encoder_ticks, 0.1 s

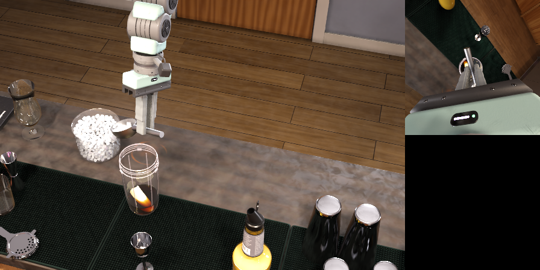R joints -30 32 19 1 -1 -26 -68, 884 24 299, 34 0 -94, 81 -51 29, 14. Torso joints 577. Base. Camera 1928 437 1361, -69 -18 -70, -24 97 -1
1712,2418,2261,2057,2031,1748,1278,14,577,0,0,2048

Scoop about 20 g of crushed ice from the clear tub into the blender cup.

1721,2419,2268,2057,2142,1756,1227,0,578,0,0,2048
